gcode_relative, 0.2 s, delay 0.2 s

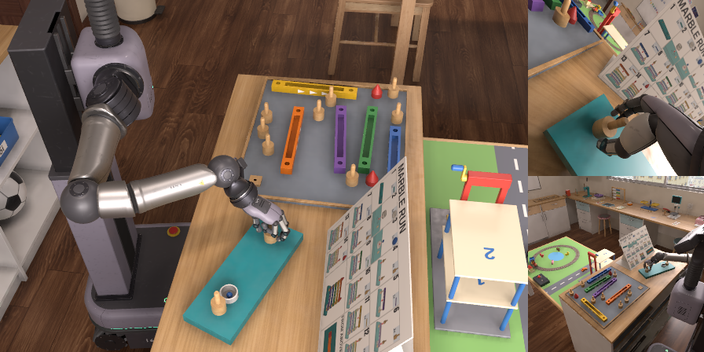R 421 -387 874, 0 0 -100, 93 -38 0, 40, tips 12 13 104, 18 67 106, 2 64 105, -9 34 56. Base. Camera 422 -1283 1961, -1 70 -71, 100 -3 -3

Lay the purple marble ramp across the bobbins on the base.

G91 G1 X5.8 Y10.6 Z27.8 A0.1 B-0.1 C0.4 S43.3
M100 (index) 0.0 -0.9 0.2
